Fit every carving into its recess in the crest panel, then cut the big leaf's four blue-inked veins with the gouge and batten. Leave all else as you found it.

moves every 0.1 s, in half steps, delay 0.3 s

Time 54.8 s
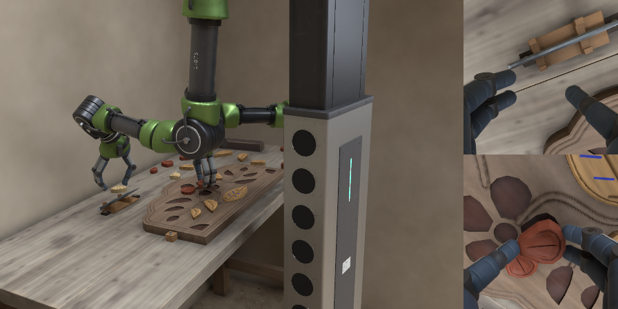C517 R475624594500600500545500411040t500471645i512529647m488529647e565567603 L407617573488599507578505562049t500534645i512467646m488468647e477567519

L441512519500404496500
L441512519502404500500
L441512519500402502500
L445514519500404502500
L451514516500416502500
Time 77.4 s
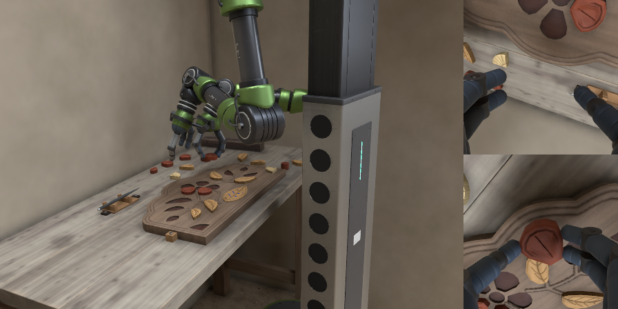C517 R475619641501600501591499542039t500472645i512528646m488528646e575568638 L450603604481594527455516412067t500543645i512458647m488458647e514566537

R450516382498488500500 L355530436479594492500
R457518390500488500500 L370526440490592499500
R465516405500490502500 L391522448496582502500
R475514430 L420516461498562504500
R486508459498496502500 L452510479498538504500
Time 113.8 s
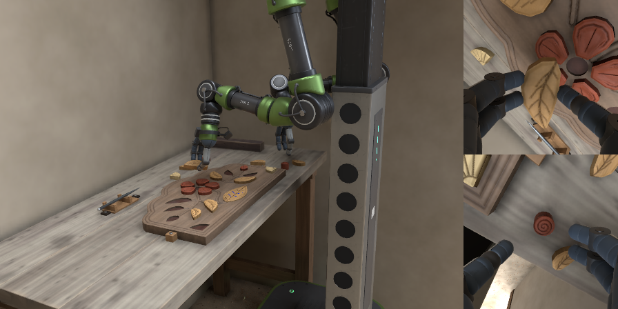C517 R548621664500600500478500597055t500463645i512536647m488535647e628554670 L468615607470592524524532408031t500524645i512476646m488476646e553563563

L467528422
L483516456493500487500
hold
hold
hold
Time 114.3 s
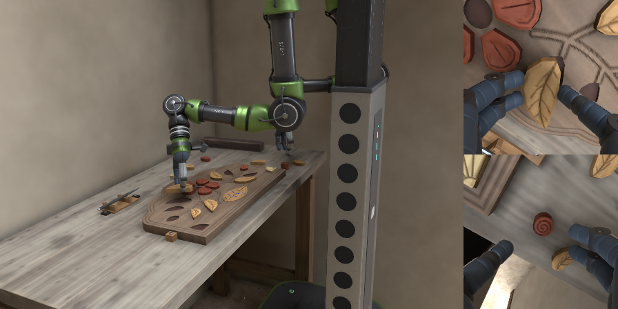C517 R547621664500600500478500597055t500463645i512536647m488535647e628554670 L457624580499600502522502403031t500524645i512476646m488476646e538567576

L500500500498500500500
hold
hold
L502508504
L501518506t500493499i500507498m500506498
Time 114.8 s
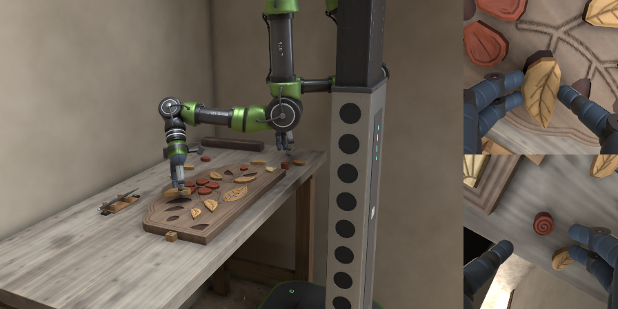C517 R548621664500600500478500597055t500463645i512536647m488535647e628554670 L457625578500600500522500403031t500524645i512476646m488476646e537567577

L501526506
L502528504500498500500
L502528502
L502526500
L500518500
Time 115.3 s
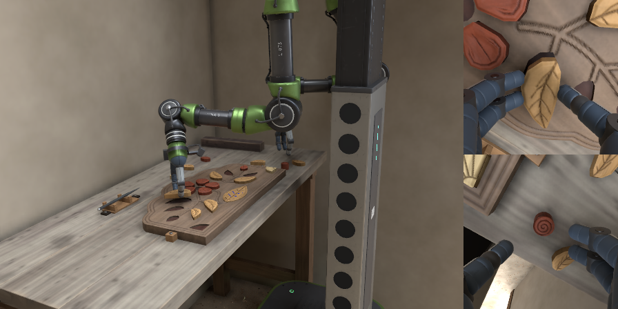C517 R547621664500600500478500597055t500463645i512536647m488535647e628554670 L457627579500600500522500403031t500525645i512476646m488477646e537567577

hold
hold
hold
L500504500t500494499i500505499m500504499
L500506500t500498500i500502500m500501500
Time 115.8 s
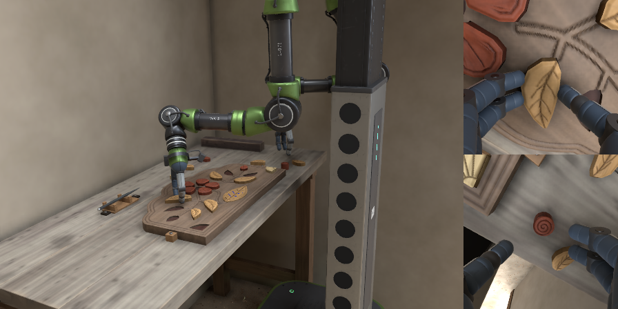C517 R548621664500600500478500597055t500463645i512536647m488535647e628554670 L457631579500600500523500403031t500525645i512476646m488477646e536567577

Lt500501500i500499500m500499500
Lt500502500i500498500m500498500
L500502498t500504500i500496500m500497500
L500494498t500505500i500495500m500495500
L500472498t500508500i500492500m500492500
L501446506502500502500t500507500
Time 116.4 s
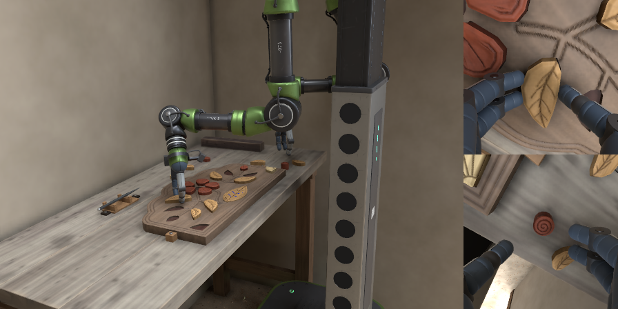C517 R548621664500600500478500597055t500463645i512536647m488535647e628554670 L457631579500600500523500403033t500526645i512475646m488475646e536567577

L506434535506492517500t500503500i500497500m500497500
L514436570514484534500
L521442599529472550500
L521448613540462555500
L521456615551450548500
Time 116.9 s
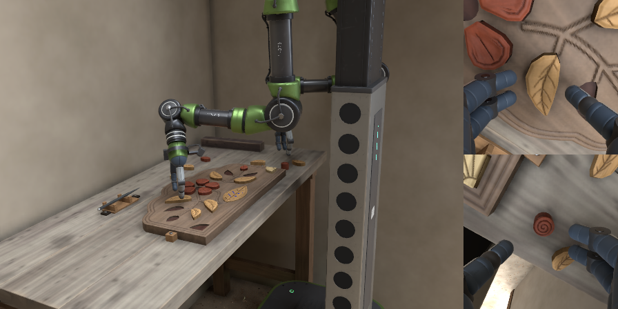C517 R547621664500600500478500597055t500463645i512536647m488535647e628554670 L457625580498600501524501403049t500534645i512468646m488468646e537567576

L519464613556442535500
L518472609558434519500
L514478604558428505500
L513484600555424492500
L511488598552424482500
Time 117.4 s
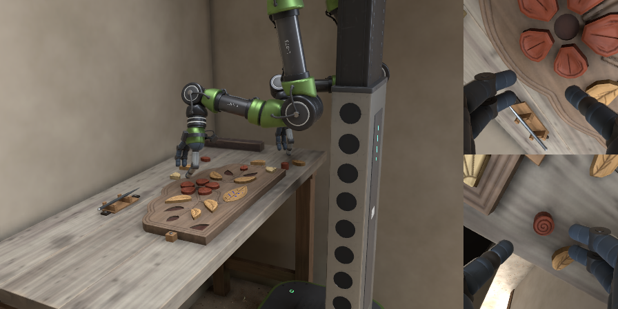C517 R548621664500600500478500597055t500463645i512536647m488535647e628554670 L460614604461590521546539420048t500533645i512468646m488468646e550565567

L511492598548424471500
L511496600542424465500
L510500606533424455500
L509502614526426449500
L508508624515430441500
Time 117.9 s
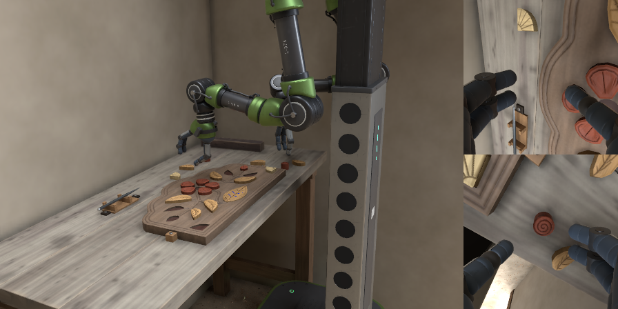C517 R548621664500600500478500597055t500463645i512536647m488535647e628554670 L462612622453584529576555464048t500533645i512468646m488468646e547565567

L509516634501434436500
L512524646485440434500
L512530656475446437500
L514530663474444449500
L516530665478438461500
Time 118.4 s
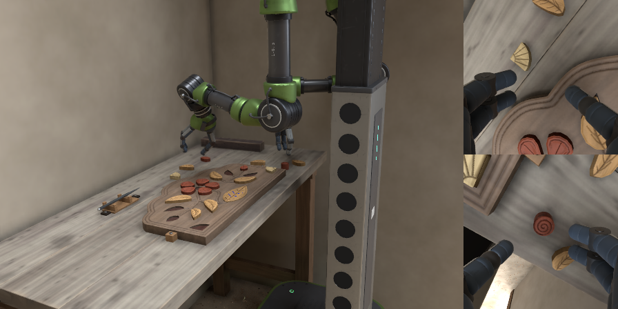C517 R548621664500600500478500597055t500463645i512536647m488535647e628554670 L464613645470593522595527516048t500533645i512468646m488468646e531568577

L520528663487428476500
L520528659495420487500
L518526641500424496500
L515524618502434498500
L509516578502456500500
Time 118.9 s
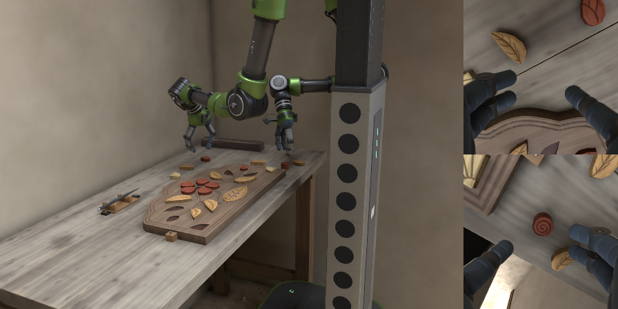C517 R547621664500600500478500597055t500463645i512536647m488535647e628554670 L468620679499600500582501557048t500533645i512468646m488468646e509562604

hold
hold
hold
hold
L500498498502500500500
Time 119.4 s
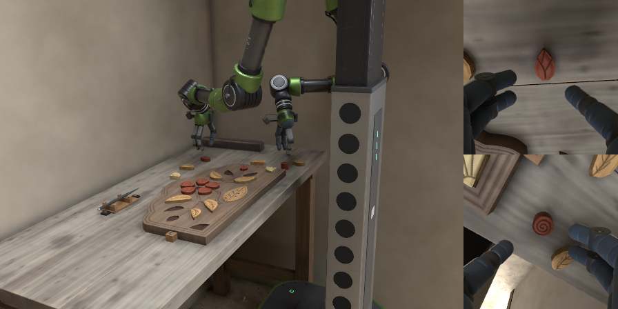C517 R547621664500600500478500597055t500463645i512536647m488535647e628554670 L470624697500600499558501581048t500533645i512468646m488468646e507559612

L500520500502498500500t500492501i500508501m500508501
L498560504502492500500t500489501i500511501m500511501
L498580504502490500500t500488500i500511500m500512500
L500574502t500497499i500502499m500502499
L500550500t500494498i500505499m500505499
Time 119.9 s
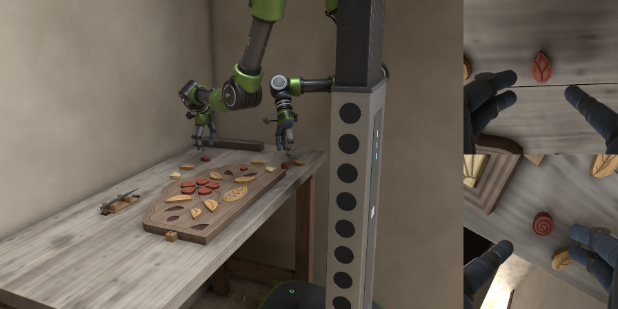C517 R547621664500600500478500597055t500463645i512536647m488535647e628554670 L470625698500600500557500582041t500529646i512472647m488472647e507559612

Lt500499500i500501500m500501500
L502510498t500496500i500503500m500504500
Lt500494498i500505499m500505499
Lt500492497i500506498m500506498
hold
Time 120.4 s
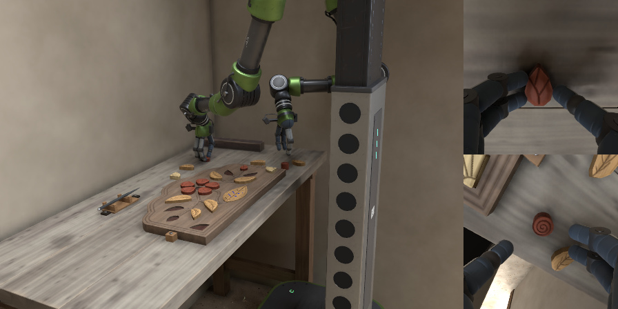C517 R547621664500600500478500597055t500463645i512536647m488535647e628554670 L470637698500600501554499584024t500521645i512479646m488479646e506558614

L500494498t500493498i500506498m500506498
L500484498
L500468498
L500448498
L500438480500494500500
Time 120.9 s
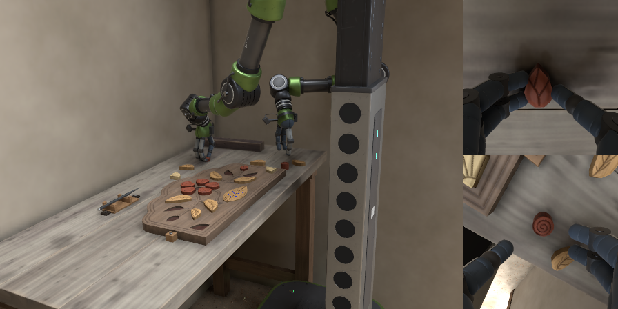C517 R547621664500600500478500597055t500463645i512536647m488535647e628554670 L470637698500600501554499584022t500519644i512480646m488481646e506558614

L496436445500486500500
L493442405500476500500
L489448368500468500500
L486456343500462500500
L485464331498458500500
